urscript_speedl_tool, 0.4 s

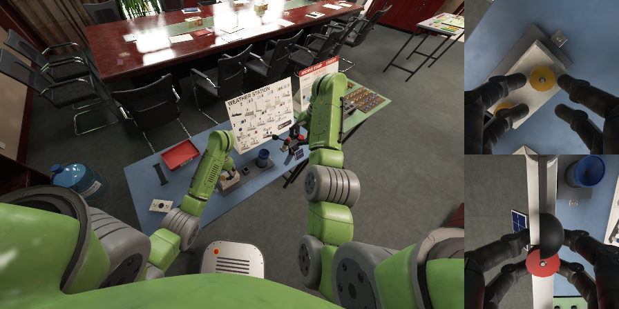R 298 531 441, 0 100 0, -55 0 84, 16, tips 19 -15 145, 18 17 146, -18 17 145, -18 -16 145. L -42 685 351, 0 100 0, -97 0 26, 31, tips 18 23 147, 18 -24 147, -18 -22 146, -18 23 146. Base. Camera 804, 0 83 56, 100 0 0

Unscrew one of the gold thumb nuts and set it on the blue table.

speedl(in_tool([0.000, 0.000, 0.000, 0.00, 0.00, 0.00]), a=5) # right
rq_move(251) # right
set_thumb([0.000, 0.000, 0.000]) # right
set_index([0.000, 0.000, 0.000]) # right
set_middle([0.000, 0.000, 0.000]) # right
set_ring([0.000, 0.000, 0.000]) # right
speedl(in_tool([0.017, -0.037, 0.002, -0.01, -0.01, 2.24]), a=5) # left
rq_move(191) # left
set_thumb([0.000, 0.000, 0.000]) # left
set_index([0.000, 0.000, 0.000]) # left
set_middle([0.000, -0.003, 0.002]) # left
set_ring([0.000, 0.000, 0.000]) # left
set_base([0.000, 0.000, 0.000])
